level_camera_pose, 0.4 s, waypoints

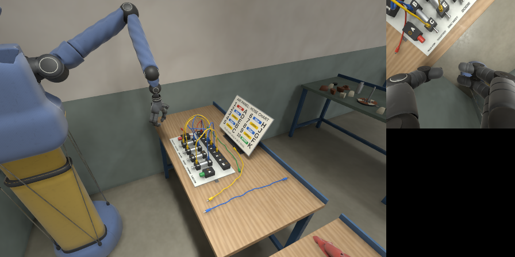R -251 739 1147, 0 100 -1, -44 0 -90, 29, tips 0 -27 159, 15 25 160, -15 25 160. Base. Camera 1847, -1 57 82, 100 2 0
R437685537500600499456500410029t500500500i500500500m500500500 B500500500

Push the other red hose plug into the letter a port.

R436693549500600499407500463030t500499500
